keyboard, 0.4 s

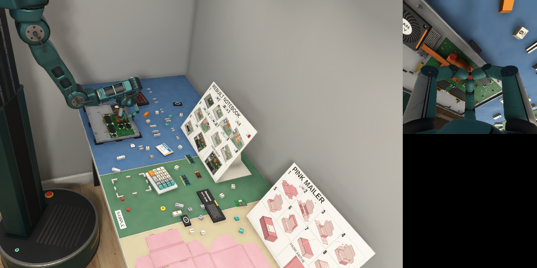R -236 1106 1503, 0 100 0, 63 0 -77, 8, tips 0 -12 135, 11 6 135, -10 6 135. Base. Camera 1139, 8 61 79, 99 -14 0

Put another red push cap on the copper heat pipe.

> f5 x8
